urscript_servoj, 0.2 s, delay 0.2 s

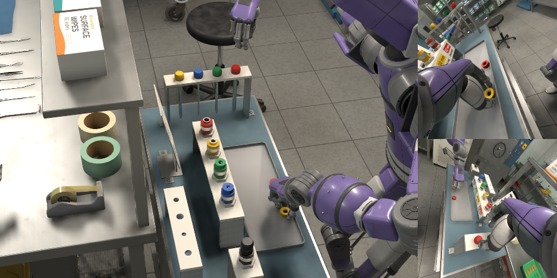R joints 151 87 -103 118 118 -78 -22, 375 -288 274, 0 -1 -100, 56 83 0, 40, tips 15 19 124, 24 74 125, 6 74 126, -9 41 66. L joints 114 64 -117 126 91 -35 -25, 359 128 20, 0 0 -100, -18 98 0, 27, tips 15 -25 124, 24 -68 125, 6 -68 125, -10 -40 66. Torso joints 464. Base. Camera 773 1155 1268, -15 -72 -68, -98 19 1
servoj([2.6441, 1.5215, -1.7974, 2.0552, 2.0597, -1.3581, -0.3776]) # right
rq_move(148) # right
set_thumb([0.015, 0.019, 0.124]) # right
set_index([0.024, 0.074, 0.125]) # right
set_middle([0.006, 0.074, 0.126]) # right
set_ring([-0.009, 0.041, 0.066]) # right
servoj([1.9895, 1.1201, -2.0355, 2.2044, 1.5847, -0.6046, -0.4328]) # left
rq_move(183) # left
set_thumb([0.015, -0.025, 0.124]) # left
set_index([0.024, -0.068, 0.125]) # left
set_middle([0.006, -0.068, 0.125]) # left
set_ring([-0.010, -0.040, 0.066]) # left
set_torso([0.464])
set_base([0.000, 0.000, 0.0000])

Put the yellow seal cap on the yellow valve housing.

rq_move(149) # right
rq_move(236) # left
set_thumb([0.015, -0.026, 0.124]) # left
set_index([0.024, -0.061, 0.125]) # left
set_middle([0.006, -0.064, 0.126]) # left
